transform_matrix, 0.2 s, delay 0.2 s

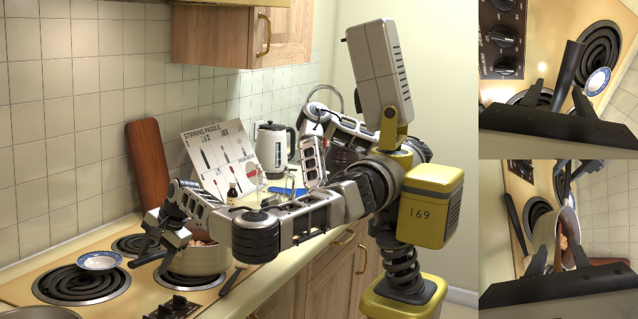R 349 177 127, 79 39 -47, 44 16 88, 44. L 467 401 92, 42 4 -91, 91 4 42, 56. Base. Camera -375 1341 673, 52 -81 -25, -83 -55 4
right matrix: -0.425 0.438 0.792 0.349 0.904 0.164 0.394 0.177 0.043 0.884 -0.466 0.127; gripper: 0.044
left matrix: -0.050 0.907 0.418 0.467 0.999 0.038 0.039 0.401 0.019 0.419 -0.908 0.092; gripper: 0.056
base: 0.000 0.000 0.000

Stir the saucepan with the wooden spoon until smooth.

right matrix: -0.426 0.437 0.792 0.349 0.904 0.164 0.396 0.178 0.043 0.884 -0.465 0.127; gripper: 0.004
left matrix: -0.051 0.907 0.418 0.467 0.998 0.038 0.039 0.402 0.020 0.419 -0.908 0.092; gripper: 0.017
